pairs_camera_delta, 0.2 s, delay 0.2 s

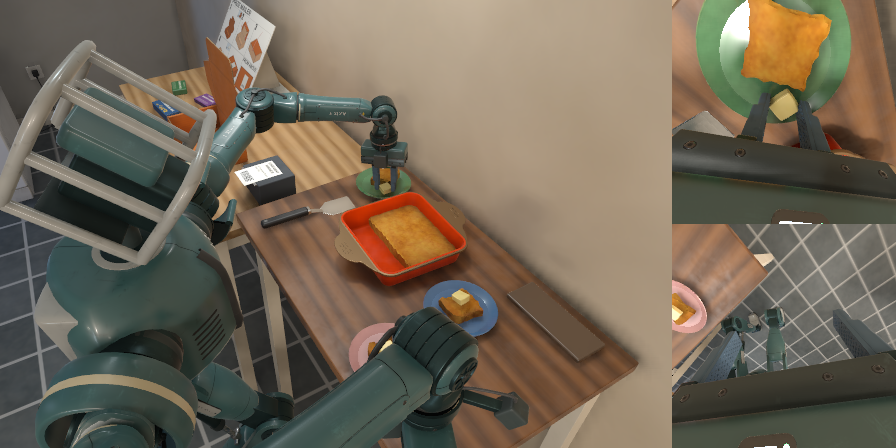R 92 272 588, 1 76 65, 3 65 -76, 110. L 130 -102 1324, 9 80 60, 94 13 -31, 33. Base. Camera 815, -2 -76 -65

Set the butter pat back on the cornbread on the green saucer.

R: position x=+0 y=+0 z=+0 | L: position x=+3 y=-34 z=-8 rotation rx=+1.2 ry=-1.2 rz=+1.3 grip=-1
